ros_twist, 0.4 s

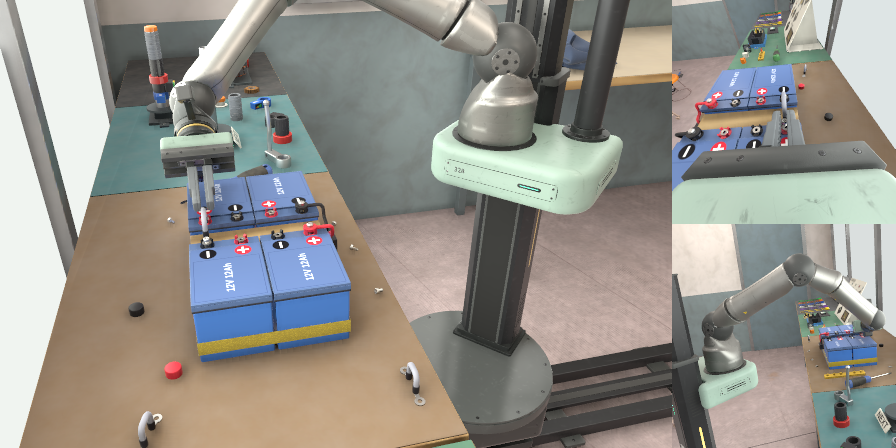R 613 -228 903, 61 69 -40, 75 -66 0, 8. Camera 1133 392 1312, -70 -51 -50, -58 81 -1

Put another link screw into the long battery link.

twist: {linear: {x: 0.001, y: -0.002, z: -0.005}, angular: {x: 0.00, y: 0.00, z: 0.00}}
gripper: {position: 0.005}
